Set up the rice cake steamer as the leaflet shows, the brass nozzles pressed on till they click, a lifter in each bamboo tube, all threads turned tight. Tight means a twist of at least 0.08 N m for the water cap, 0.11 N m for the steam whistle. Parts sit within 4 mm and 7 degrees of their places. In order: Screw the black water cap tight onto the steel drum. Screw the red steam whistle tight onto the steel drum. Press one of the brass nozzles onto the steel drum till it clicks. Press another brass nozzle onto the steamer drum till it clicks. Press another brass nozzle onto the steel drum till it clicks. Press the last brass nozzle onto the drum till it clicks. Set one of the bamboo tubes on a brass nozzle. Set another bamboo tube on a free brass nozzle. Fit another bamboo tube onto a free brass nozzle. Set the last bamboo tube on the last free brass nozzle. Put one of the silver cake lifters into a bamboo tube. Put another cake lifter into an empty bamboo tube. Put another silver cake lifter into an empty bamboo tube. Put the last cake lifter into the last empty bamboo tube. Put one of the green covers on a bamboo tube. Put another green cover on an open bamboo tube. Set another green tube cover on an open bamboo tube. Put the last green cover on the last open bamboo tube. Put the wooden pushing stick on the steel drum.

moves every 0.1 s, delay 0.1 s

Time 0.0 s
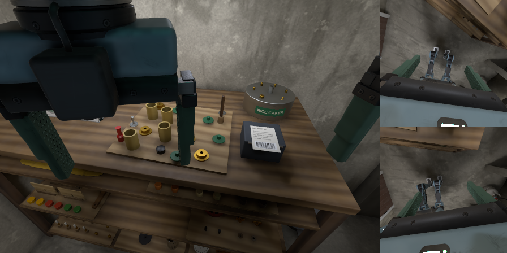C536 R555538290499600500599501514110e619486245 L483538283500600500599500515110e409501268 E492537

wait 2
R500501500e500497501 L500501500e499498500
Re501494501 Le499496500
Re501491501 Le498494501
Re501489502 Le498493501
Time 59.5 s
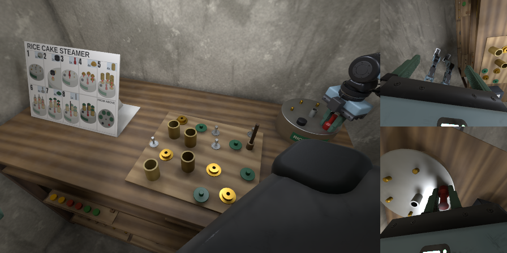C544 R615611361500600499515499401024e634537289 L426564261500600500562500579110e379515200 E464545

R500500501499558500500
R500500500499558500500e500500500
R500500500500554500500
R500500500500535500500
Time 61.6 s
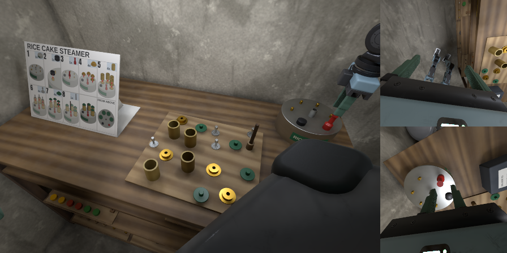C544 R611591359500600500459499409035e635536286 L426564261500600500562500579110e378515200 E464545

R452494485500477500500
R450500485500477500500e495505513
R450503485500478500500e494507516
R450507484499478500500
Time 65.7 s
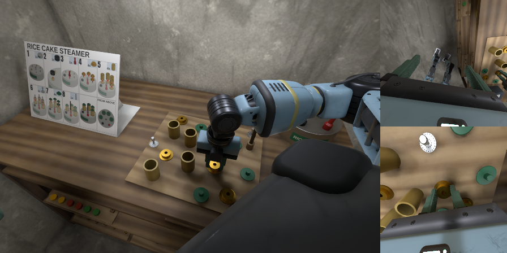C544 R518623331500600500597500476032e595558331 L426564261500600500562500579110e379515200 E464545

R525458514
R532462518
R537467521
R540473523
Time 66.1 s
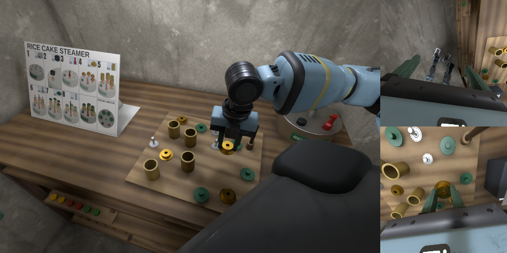C544 R528606337500600500597500476032e605550326 L426564261500600500562500579110e379515200 E464545

R542478524
R544482525
R545484526
R546488527
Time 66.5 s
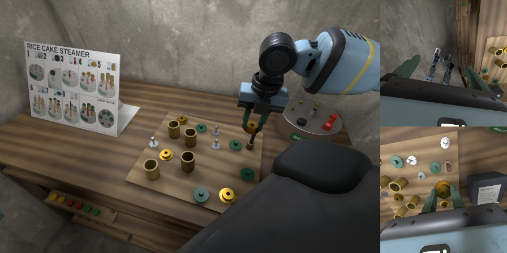C544 R546595347500600500597500476032e617544316 L426564261500600500562500579110e379515200 E464545

R546491527
R546494527
R547496527e510499488
R547498527e507501491
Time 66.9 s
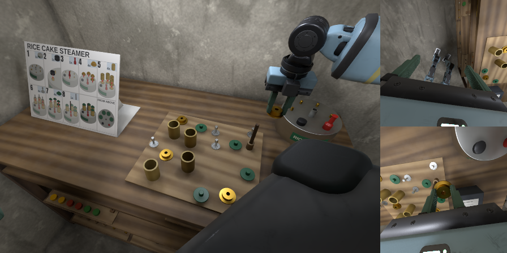C544 R569591360500600499597500476032e625541306 L426564261500600500562500579110e378515200 E464545

R546501527
R546504527
R546507526
R542508524
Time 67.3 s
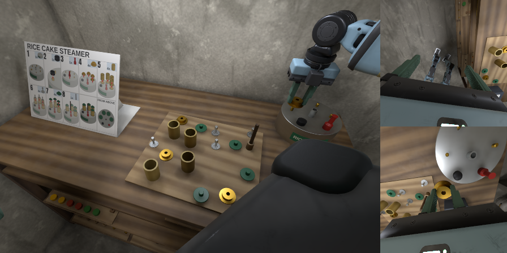C544 R586591371500600499597500476032e626541304 L426564261500600500562500579110e378515200 E464545

R537509522
R534511521
R532512520
R530513518
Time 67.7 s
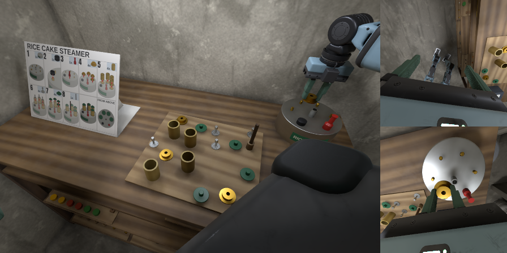C544 R604595380500600499597500476032e625541306 L426564261500600500562500579110e378515200 E464545

R528513516
R525513515
R522513514
R517511511
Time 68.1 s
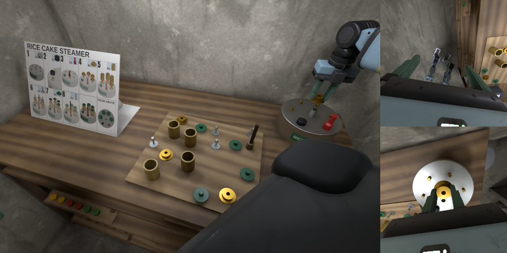C544 R616601387500600499597500476032e621543311 L426564261500600500562500579110e378515200 E464545

R512508507
R506504504
R502501501
hold
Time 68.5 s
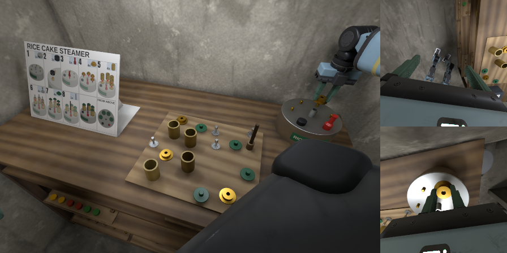C544 R621605391500600500597500476032e618545314 L426564261500600500562500579110e378515200 E464545

hold
R500504499
R500507499
R499508499
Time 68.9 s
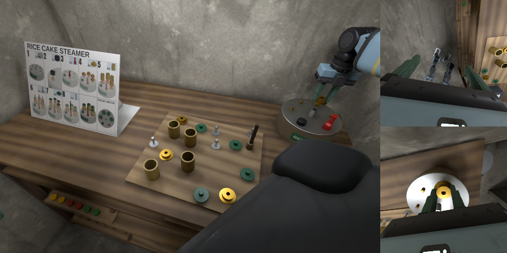C544 R622606391500600500597500476032e619545314 L426564261500600500562500579110e379515200 E464545

R499508500
R500511500
R500513500
R500514500
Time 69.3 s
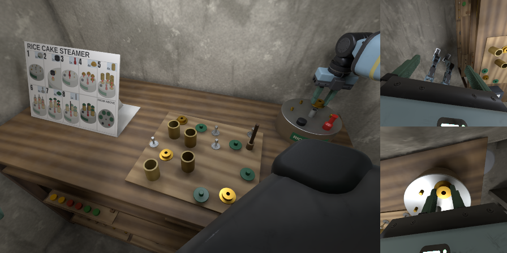C544 R622610391500600500597500475032e619545314 L426564261500600500562500579110e379515200 E464545

R500515500499500500500
R500518500
R500518500
R500517500
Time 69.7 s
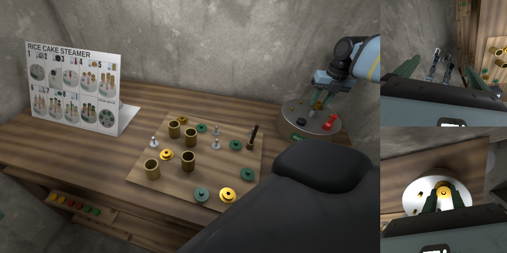C544 R622611391500600500597500475032e618546315 L427564261500600500562500579110e379515201 E464545

R499516500
R500512500
R500506500
R500502500
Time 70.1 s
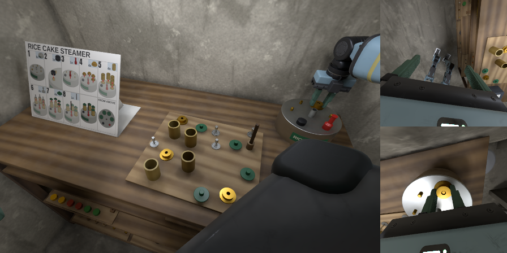C544 R622611391500600500597500475032e618546315 L426564261500600500562500579110e379515200 E464545

R500498500
hold
R500497500
hold
hold
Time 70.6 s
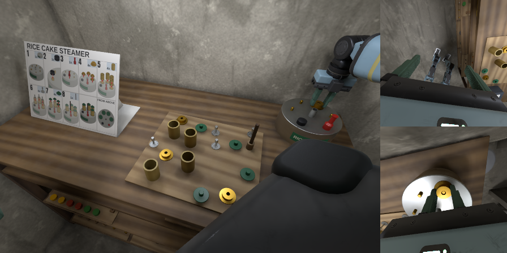C544 R622611390500600499597500475032e618546314 L426564261500600500562500579110e378515200 E464545

R500498500500500500511
hold
hold
hold
R500496500
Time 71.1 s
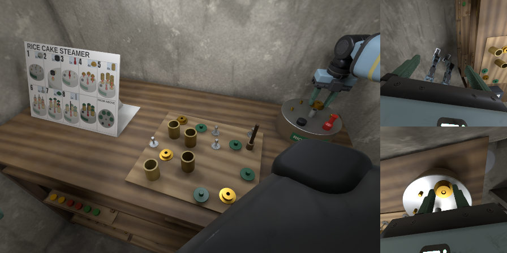C544 R622611391500600500597500475043e618546314 L426564261500600500562500579110e379515200 E464545

R500488500
R495482500
R488480499
R476483499500500500504
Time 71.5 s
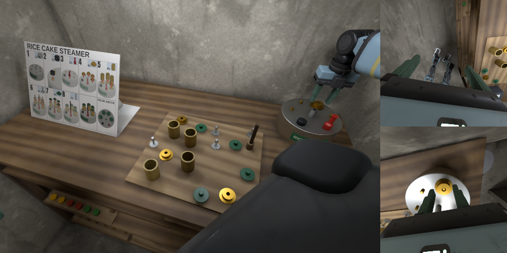C544 R621606391500600499597500475043e619545314 L426564261500600500562500579110e378515200 E464545

R463488500
R453495500
R447501500
R445505499
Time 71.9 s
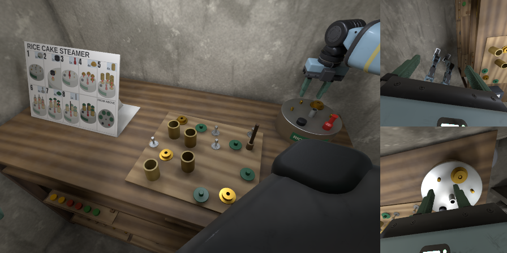C544 R606601390500600500597500475047e618544314 L426564261500600500562500579110e378515200 E464545

R445507500
R446508500e486503514
R445510499
R446510500
